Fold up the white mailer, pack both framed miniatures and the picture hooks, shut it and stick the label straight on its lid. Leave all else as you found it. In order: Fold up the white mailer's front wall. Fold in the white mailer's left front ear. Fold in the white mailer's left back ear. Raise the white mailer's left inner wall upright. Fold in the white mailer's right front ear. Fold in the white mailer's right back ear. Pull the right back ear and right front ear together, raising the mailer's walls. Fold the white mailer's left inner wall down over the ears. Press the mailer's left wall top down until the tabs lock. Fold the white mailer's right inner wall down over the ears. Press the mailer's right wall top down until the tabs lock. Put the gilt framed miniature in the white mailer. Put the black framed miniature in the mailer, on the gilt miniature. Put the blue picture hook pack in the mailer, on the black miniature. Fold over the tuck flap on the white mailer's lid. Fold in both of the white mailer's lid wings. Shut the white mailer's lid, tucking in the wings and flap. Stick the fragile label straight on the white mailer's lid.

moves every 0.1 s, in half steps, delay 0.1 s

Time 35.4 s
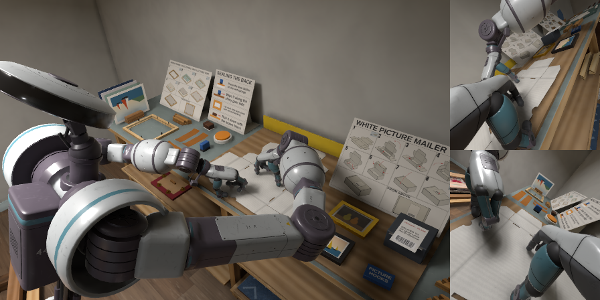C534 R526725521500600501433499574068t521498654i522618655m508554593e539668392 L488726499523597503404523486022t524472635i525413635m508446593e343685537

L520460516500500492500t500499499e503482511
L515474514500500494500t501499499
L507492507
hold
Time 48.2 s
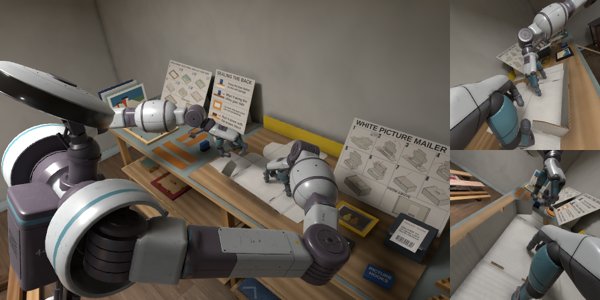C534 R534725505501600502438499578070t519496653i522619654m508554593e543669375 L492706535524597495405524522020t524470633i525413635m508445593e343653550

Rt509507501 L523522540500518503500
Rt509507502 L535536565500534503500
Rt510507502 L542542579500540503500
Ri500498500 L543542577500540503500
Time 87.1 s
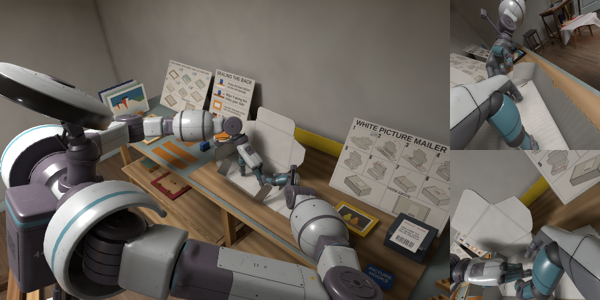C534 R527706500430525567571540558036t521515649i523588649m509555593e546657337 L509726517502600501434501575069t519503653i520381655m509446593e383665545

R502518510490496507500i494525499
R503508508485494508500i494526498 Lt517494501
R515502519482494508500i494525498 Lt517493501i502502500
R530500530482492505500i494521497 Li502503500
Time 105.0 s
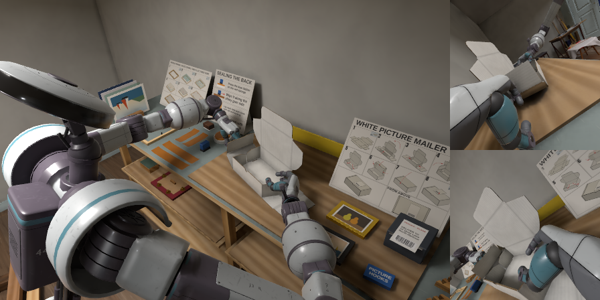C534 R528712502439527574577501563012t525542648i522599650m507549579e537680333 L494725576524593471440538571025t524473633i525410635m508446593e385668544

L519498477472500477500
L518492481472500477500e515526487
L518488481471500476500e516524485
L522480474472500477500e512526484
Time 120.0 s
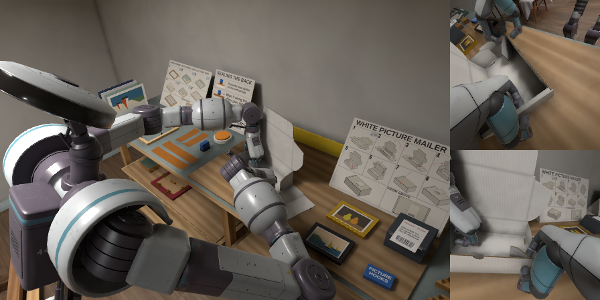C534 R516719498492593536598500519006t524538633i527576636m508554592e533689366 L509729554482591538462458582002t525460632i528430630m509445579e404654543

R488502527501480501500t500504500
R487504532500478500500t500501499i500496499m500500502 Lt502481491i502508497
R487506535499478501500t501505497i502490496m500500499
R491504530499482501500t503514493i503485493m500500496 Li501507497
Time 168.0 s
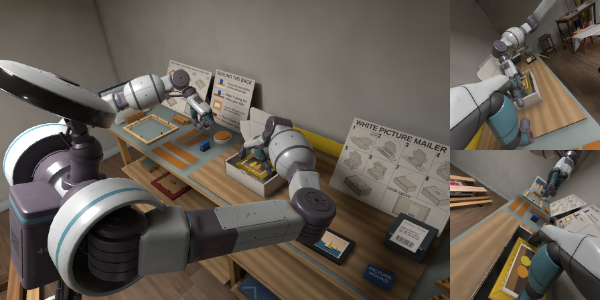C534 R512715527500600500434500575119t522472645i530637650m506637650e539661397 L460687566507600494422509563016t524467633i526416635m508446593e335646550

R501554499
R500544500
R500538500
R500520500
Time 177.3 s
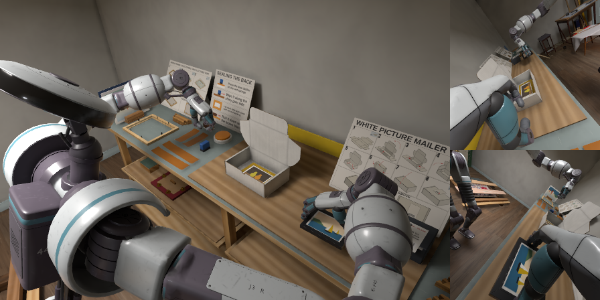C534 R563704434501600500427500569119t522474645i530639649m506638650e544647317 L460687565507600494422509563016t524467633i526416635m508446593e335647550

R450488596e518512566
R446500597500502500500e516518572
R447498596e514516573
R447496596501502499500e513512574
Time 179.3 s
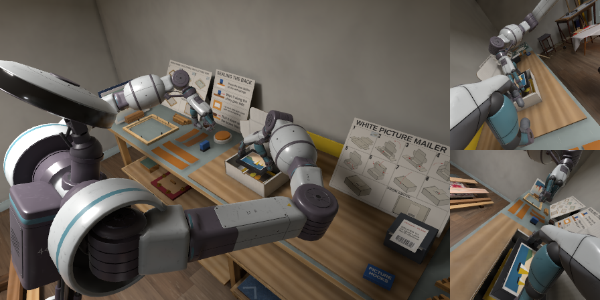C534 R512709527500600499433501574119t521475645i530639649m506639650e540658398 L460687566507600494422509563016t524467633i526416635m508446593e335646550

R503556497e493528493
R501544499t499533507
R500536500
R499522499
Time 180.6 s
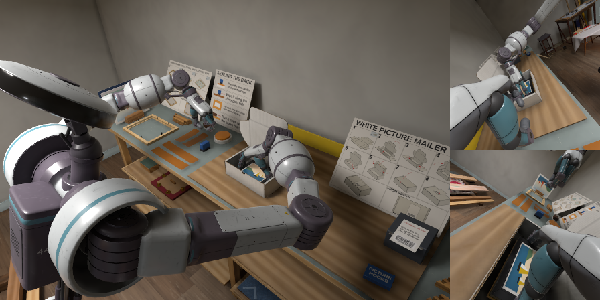C534 R512722527500600500433500574119t521473645i530641648m506641650e538664397 L460687566507600494422509563016t524467633i526416635m508446593e335646550

Rt501498497i500502498m500503497
Rt504493496i500508494m500508494
Rt500491494i500510492m500509493
Rt498495497i500506495m500506495
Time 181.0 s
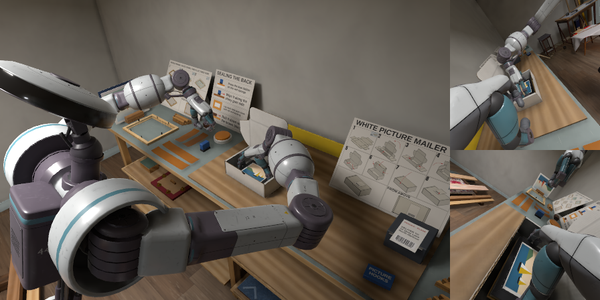C534 R512722527500600500433500574119t524465640i530648642m506648644e538664397 L460687566507600494422509563016t524467633i526416635m508446593e335646550

Rt498501500i500501499m500502498
Rt499503502
hold
hold
R500470500t500503501i500496503m500496503
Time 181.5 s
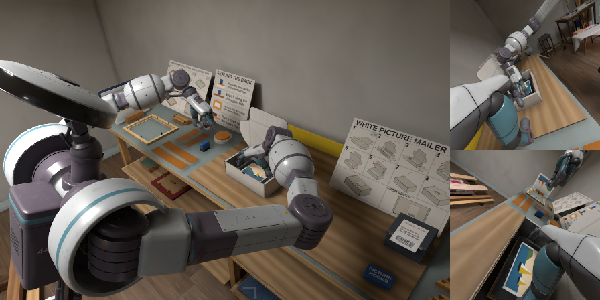C534 R512722527500600500433500574119t521466640i530649641m506650642e538664397 L460687566507600494422509563016t524467633i526416635m508446593e335646550

R500438500t500507504i500493506m500492506
R500412500t500510505i500490507m500490507e514454499
R503414494t500510506i500489507m500489507e515454495
R516424474i500489506m500489506e520462475
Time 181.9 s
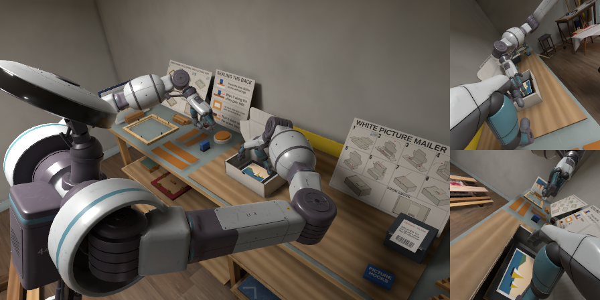C534 R512706526501600500433500574119t521476646i530639648m506639649e541656397 L460687566507600494422509563016t524467633i526416635m508446593e335646550

R535448448500498500500i500489506m500489505e523478451
R551474424t500504502i500489504m500489503e525490428
R556492413499496501500t500506503i500489502m500489501e522498417
R558504407499496501500t500508504m500494500e519502414
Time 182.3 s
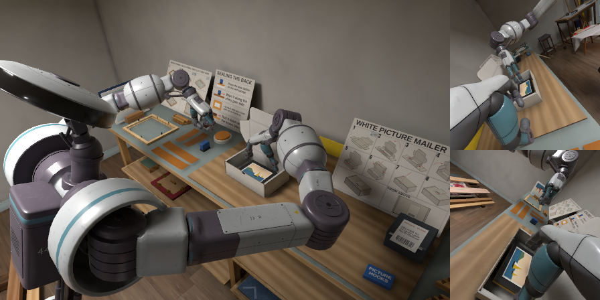C534 R521699512501600501432500573119t521482650i530624655m506625654e546653383 L460687566507600494422509563016t524467633i526416635m508446593e335646550

R558504410499496501500t500510504m500497500e515500416
R557506411t500510502e512500416
R557504411499496501500t500506501i500494501m500496500e509498419
R557506408t500501500i499500500m500499500e508498420
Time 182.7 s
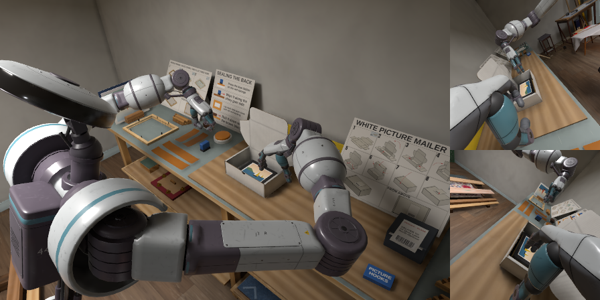C534 R533700494501600501430500571106t521494653i530620655m506621654e549653365 L460687566507600494422509563016t524467633i526416635m508446593e335646550

R558504410499496501500t500502500i500500501e504494422
R558506410497496500500t500501500i500503500e501494425
R557502411e498492428
R557506411499496501500e496494428
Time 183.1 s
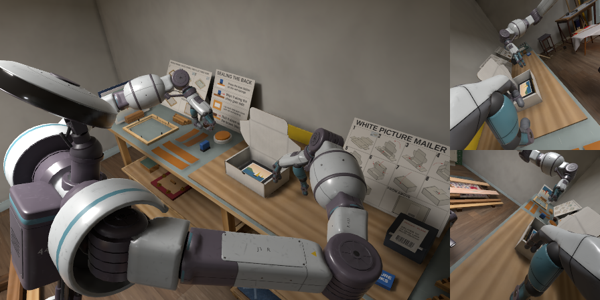C534 R546701474501600500428500569105t521495653i530621655m506621654e549652348 L460687566507600494422509563016t524467633i526416635m508446593e335646550

R558504410e496490431
R558504410497496500500e493490434
R558504410499496499500e492490438
R559502413500496500500e490488440
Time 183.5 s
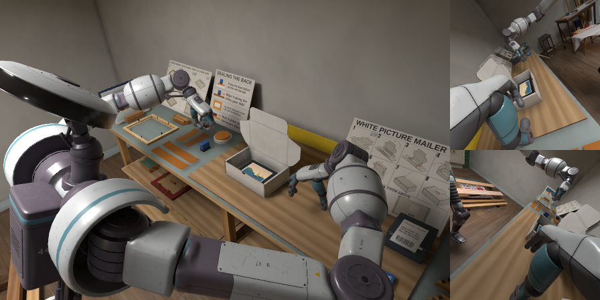C534 R558702456501600501426500567106t521495653i530621655m506621654e548650334 L460687566507600494422509563016t524467633i526416635m508446593e335646550

R557506411e489488441
R557504411497496500500e488488445
R558502410e488486451
R557504411499496501500e488488454
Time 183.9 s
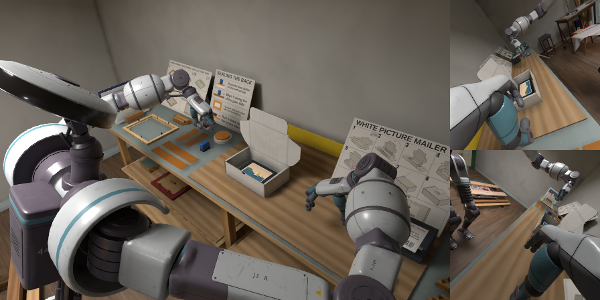C534 R570703436501600500424500565106t521495653i530621655m506621654e545647322 L460687566507600494422509563016t524467633i526416635m508446593e335646550

R557504411e488488457
R557504411499496499500e489492462
R558502410499496499500e489488465
R558504410e490488469
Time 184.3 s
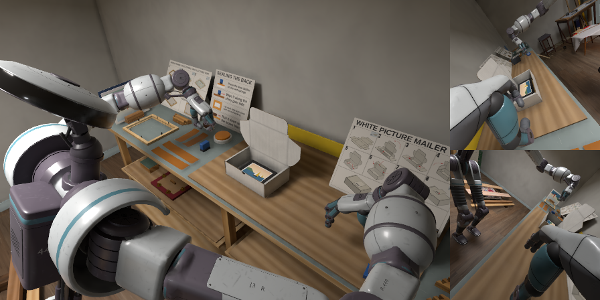C534 R583704418501600501423500563106t521495653i530621655m506621654e542645313 L460687566507600494422509563016t524467633i526416635m508446593e335646550

R557504411499498499500e492490473
R557506411499496499500e492492476
R555504417e495494485
R535502448497498500500e497494492
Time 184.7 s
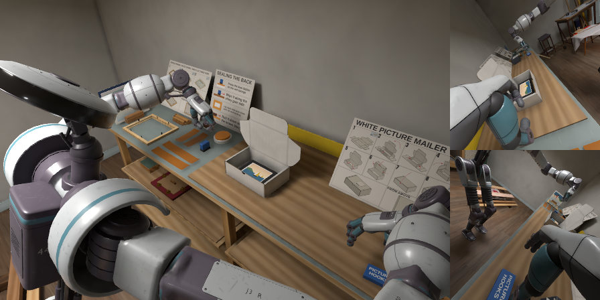C534 R595705399501600501421500562106t521495653i530621655m506621654e540643307 L460687566507600494422509563016t524467633i526416635m508446593e335646550

R512500481
hold
hold
R500498503500500500500
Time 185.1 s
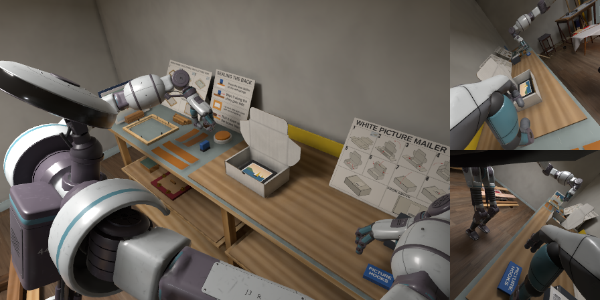C534 R596705397501600500421500561106t521495653i530621655m506621654e540643307 L460687566507600494422509563016t524467633i526416635m508446593e335646550

R500500500
R500518497
R501552493500502500500
R503572494500504500500
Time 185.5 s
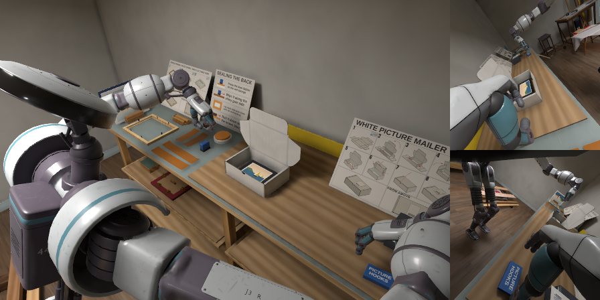C534 R596709396500600500421500562106t521495653i530621655m506621654e540644307 L460687566507600494422509563016t524467633i526416635m508446593e335646550

R503570494
R501558499
R500550500
R500538500
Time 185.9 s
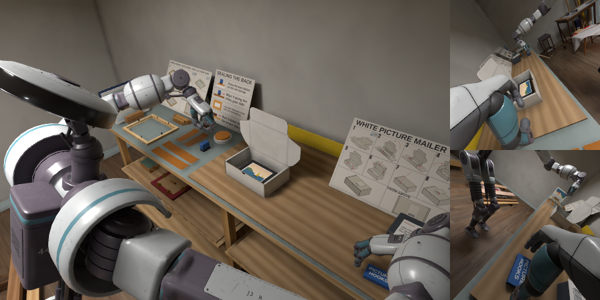C534 R597722396500600500422500563106t521495653i530621655m506621654e540649308 L460687566507600494422509563016t524467633i526416635m508446593e335646550

R500518500
hold
hold
hold
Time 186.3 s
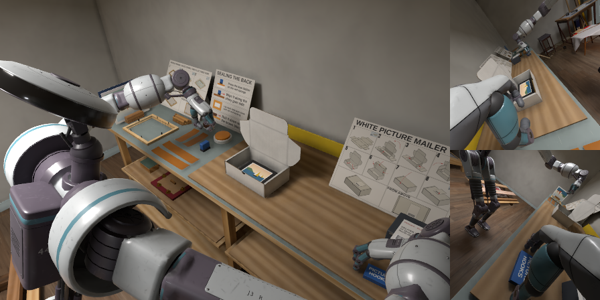C534 R597725396500600500422500563106t521495653i530621655m506621654e540650309 L460687566507600494422509563016t524467633i526416635m508446593e335646550

Rt500503500i500498500m500496500
Rt500507500i500494500m500493500
Rt500510500i500491500m500490500
Rt500511500i500490500m500489501
Rt500510500i500490500m499489501
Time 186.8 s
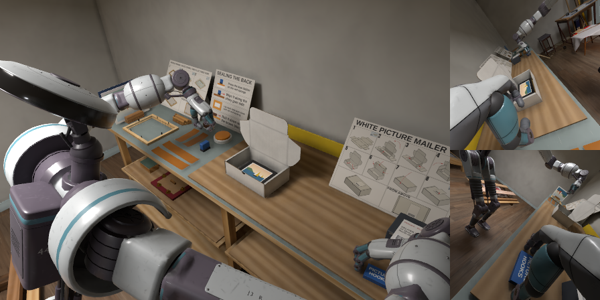C534 R597725396500600500422500563089t521503653i530613655m506612654e540650309 L460687566507600494422509563016t524467633i526416635m508446593e335646550

Rt500511500i500490500m499489500
Rt500499500i500490500m500500499
Rt500511500i500496500m500497499
Rt501527498i500489499m501493498
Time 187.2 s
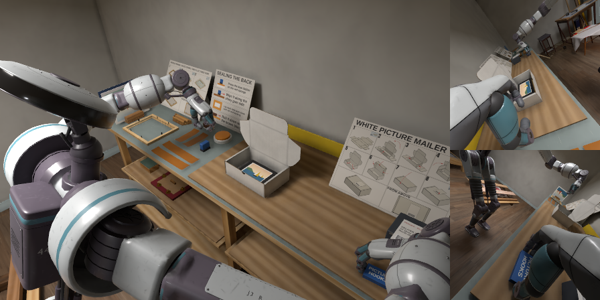C534 R597725396500600500422500563077t521507653i530604655m506605654e540650309 L460687566507600494422509563016t524467633i526416635m508446593e335646550

Rt502539495i500482498m500489498
Rt502535495i499480498m500488498
Rt502537494i499477497m500484498
hold
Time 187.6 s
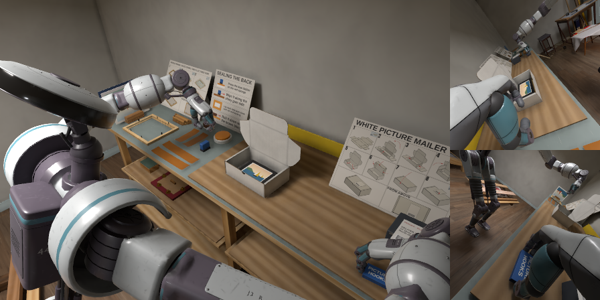C534 R597725396500600500422500563074t521511653i530605655m505605654e540650309 L460687566507600494422509563016t524467633i526416635m508446593e335646550

hold
hold
R500462500e501480493
R500424500
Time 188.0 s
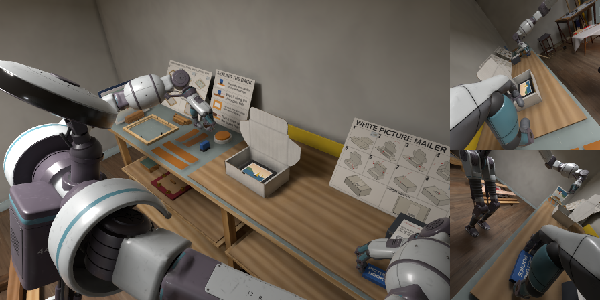C534 R596722396500600500422500563073t522511653i529605655m505605654e540648308 L460687566507600494422509563016t524467633i526416635m508446593e335647550

R497400503
R489408512
R476424538500502500500
R462446565e508488512
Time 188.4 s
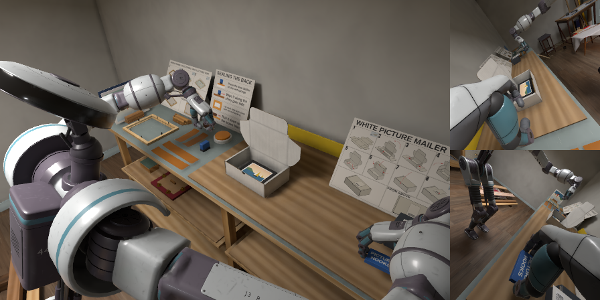C534 R594703399501600500423501563073t522511653i529605655m505605654e540643306 L460687566507600494422509563016t524467633i526416635m508446593e335646550

R448472586499502501500e511496524
R442490593499504501500e511506529
R439500596e510510531
R440500595501504501500
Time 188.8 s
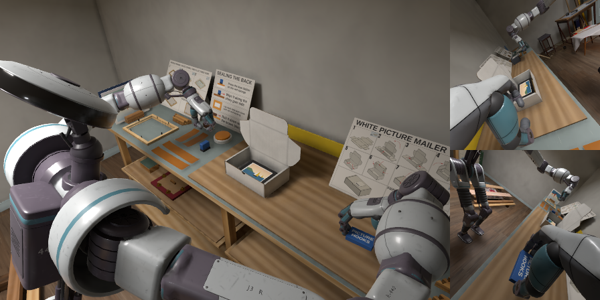C534 R583699418501600499424501565073t522511653i529605655m505605654e543643312 L460687566507600494422509563016t524467633i526416635m508446593e335646550

R439500593501504501500
R440500595503504500500
R439502596
R439500596501504501500e514510553
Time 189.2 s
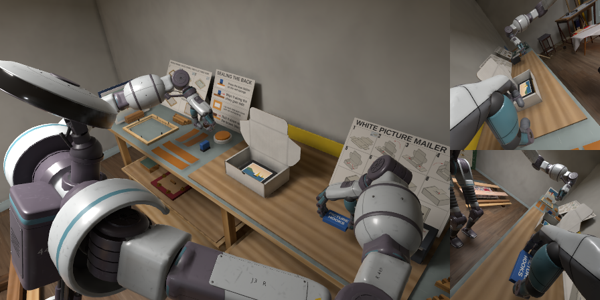C534 R570699437501600500426501567073t522511653i529605655m505605654e545647322 L460687566507600494422509563016t524467633i526416635m508446593e335646550

R439500596e514508559
R440498595501504499500e512510560
R440502595e510514563
R440500595503504500500e510512566
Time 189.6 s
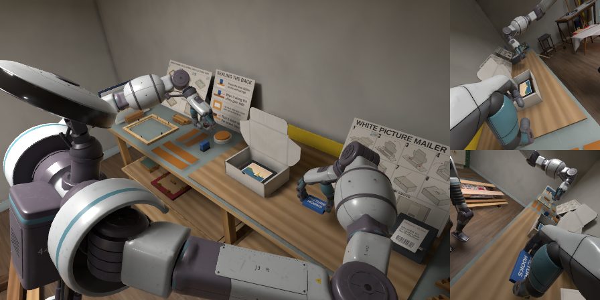C534 R557700457501600499427501569073t522511653i529604655m505605654e548649335 L460687566506600494422509563016t524467633i526416635m508446593e335646550

R439498596e509510570
R440500595501504501500e506512573
R440498595e503510579
R440502595500504500500e500510579
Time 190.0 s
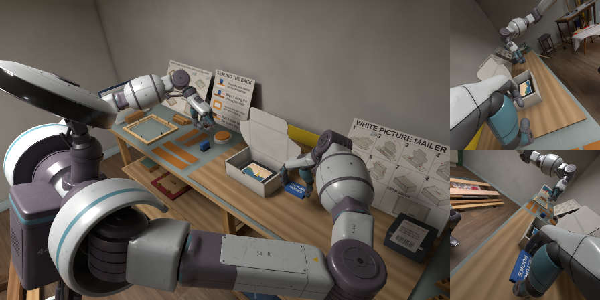C534 R544699478500600499429500570073t522511653i529604655m505605654e549651351 L460687566507600494422509563016t524467633i526416635m508446593e335646550

R439500596501504499500e498508582
R439498596e495506582
R440498595503504500500e492504585
R440502595e489504585
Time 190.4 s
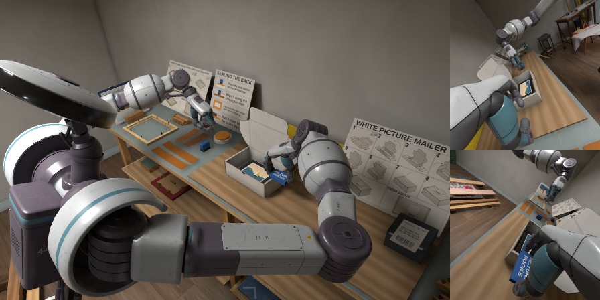C534 R531699498500600499431501572073t522511653i529604655m505605654e549653370 L460687566507600494422509563016t524467633i526416635m508446593e335646550

R440500595501504499500
R440500595501504499500t501537494i500477498
R440500595
R442504590501504499500e475500586
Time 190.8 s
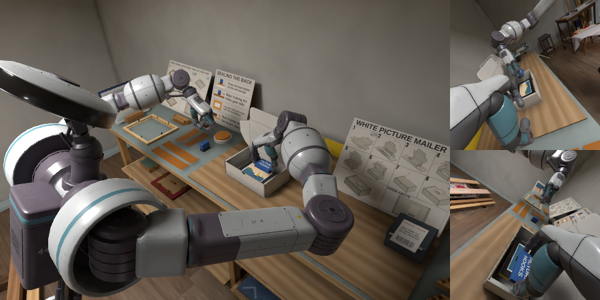C534 R518699518500600499433501574073t521511653i530605655m505605654e544653389 L460687566507600494422509563016t524467633i526416635m508446593e335646550

R458528567e477506560
R476552538e483522530
R493562513e489530509
R500560500e493530499
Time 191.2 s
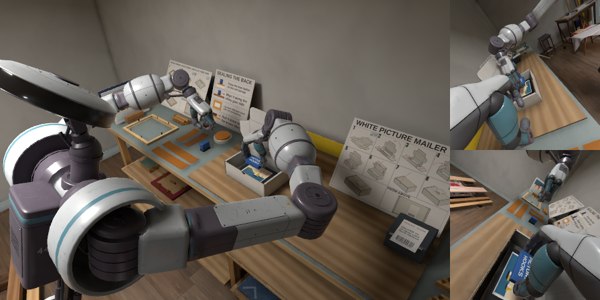C534 R512708528501600499434501575073t521511653i530605655m505605654e540657399 L460687566507600494422509563016t524467633i526416635m508446593e335647550

R501548499e494524495
R500538500e494520495
R500524500e497512497
hold
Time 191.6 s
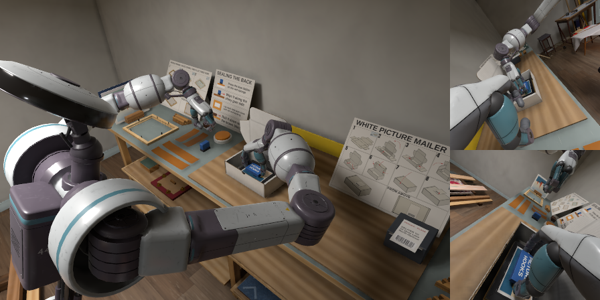C534 R512716528501600500434500575073t521511653i530604655m505605654e539661398 L460687566507600494422509563016t524467633i526416635m508446593e335646550

R501504499500500500500
hold
Rt501528497i500483499m501489499
Rt500509500i500494500m500496500
Rt500499500i500501500m499500500
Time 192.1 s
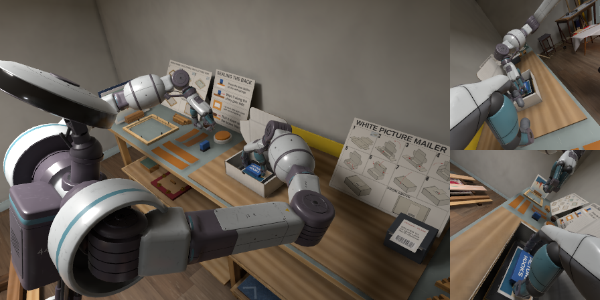C534 R512716528501600500434500575076t521509653i530605655m505605655e539661398 L460687566507600494422509563016t524467633i526416635m508446593e335646550

Rm500501500
Ri500501500
Rt501500500i500501500m500501500
Rt500498500i500503500m500503500
Rt500493500i500507500m500507500
Rt500491500i500510500m500509500
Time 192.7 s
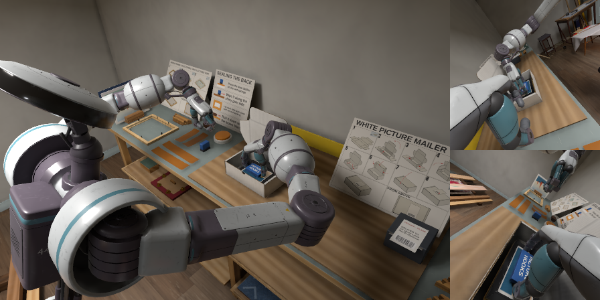C534 R512716527501600500434500575081t521507653i530609655m505609655e539661398 L460687566507600494422509563016t524467633i526416635m508446593e335646550

Ri500507500
Rt500497500i500502500
hold
hold
hold
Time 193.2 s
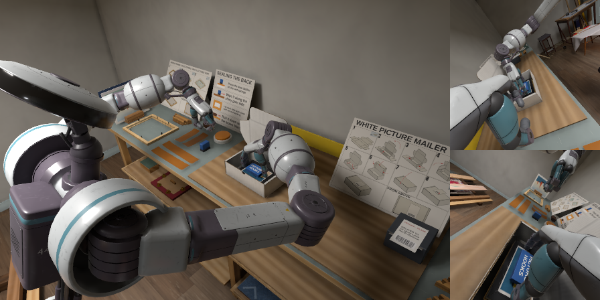C534 R512716527501600500434500575097t521499653i530616655m505617655e539661398 L460687566507600494422509563016t524467633i526416635m508446593e335646550

R500468500
R503436497
R515418478503500503500
R525426452507500507500e526474445
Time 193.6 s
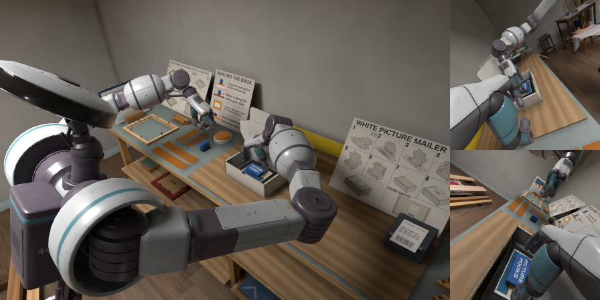C534 R513706526500600501434500575097t521499653i530616655m505617655e541657396 L460687566507600494422509563016t524467633i526416635m508446593e335646550

R538428435509500508500
R545426427509500511500
R545430425509500511500
R541432432509500511500
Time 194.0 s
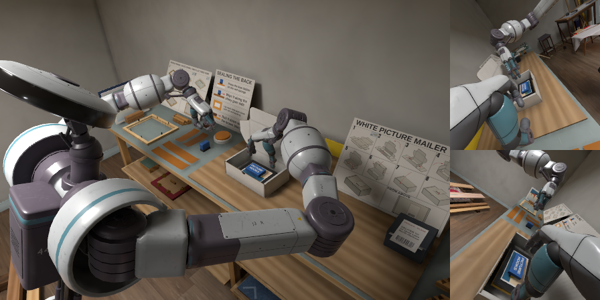C534 R522690512494599508434490575097t521499653i530616655m505617655e547653379 L460687566507600494422509563016t524467633i526416635m508446593e335646550

R525456458
Re505490483
R500502500
hold
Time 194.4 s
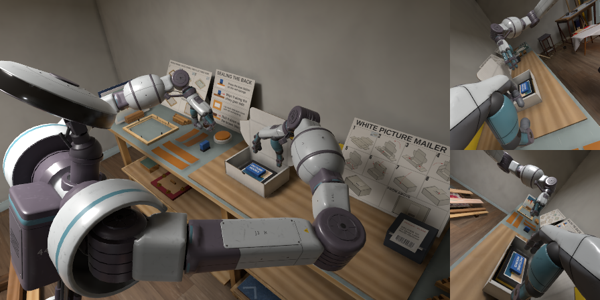C534 R525685506491599511434486574097t521499653i530616655m505617655e548652373 L460687566507600494422509563016t524467633i526416635m508446593e335646550

hold
Rt500499500i499502500m500493499
Rt500495500i496507500m501467489
Rt501490499i494510499m502450468
